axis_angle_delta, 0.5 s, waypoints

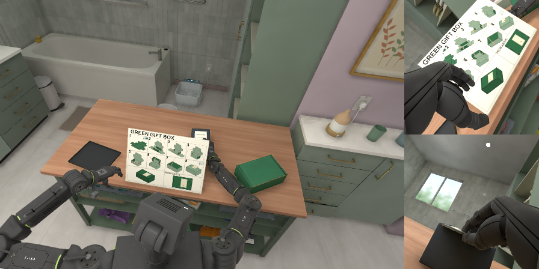R 753 -213 80, 80 36 -48, 53 -6 84, 0, tips 12 34 104, 19 43 105, 5 48 106, -8 34 51, -17 33 46. L 444 221 171, 19 -18 -97, -72 64 -26, 51, tips 13 -7 104, 18 -71 105, 3 -71 106, -11 -72 103, -23 -74 92. Base. Camera -173 -53 1074, 70 -12 -70, -10 -99 8

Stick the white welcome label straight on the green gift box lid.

right position: 0.3 -0.3 2.3; rotation: 0.11 0.99 -0.06 0.3; thumb: 0.2 0.9 -0.4; index: -0.1 -0.5 -0.2; middle: 0.0 -0.9 -0.4; ring: 0.0 0.0 -0.2; little: 0.0 0.0 -0.2
left position: 0.1 0.0 0.0; rotation: 0.93 0.37 0.01 0.1; gripper: 5.1; thumb: 0.0 0.0 0.0; index: 0.0 0.1 0.0; middle: 0.0 0.0 0.0; ring: 0.0 0.0 0.0
base: 0.0 0.0 0.0
